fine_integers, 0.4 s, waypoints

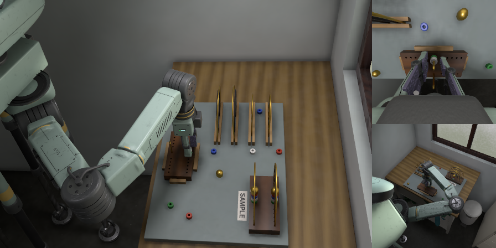R 578 171 72, 0 0 -100, 33 -94 0, 28. Base. Camera 1046 -574 1126, -36 57 -74, 90 43 -10
57794,17075,7180,-30961,-5295,26,2779,0,0,0

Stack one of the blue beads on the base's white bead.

58303,17391,10548,-30951,-5300,13,2781,0,2,0
